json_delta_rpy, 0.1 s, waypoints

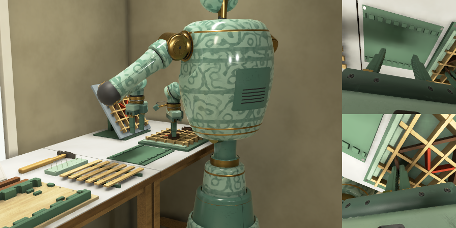R 315 66 53, 0 0 -100, 96 -29 0, 5. L 272 286 113, 0 0 -100, 47 -88 0, 60. Base. Camera -1448 1177 569, 83 -52 -20, -53 -85 0

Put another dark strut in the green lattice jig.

{"right": {"position": {"x": 0.0, "y": -0.5, "z": -4.7}, "grip": 0.00}, "left": {"rotation": {"roll": 0.1, "pitch": 0.0, "yaw": -0.2}}, "base": {"forward": 0.0, "left": 0.1, "turn_left": 0.0}}
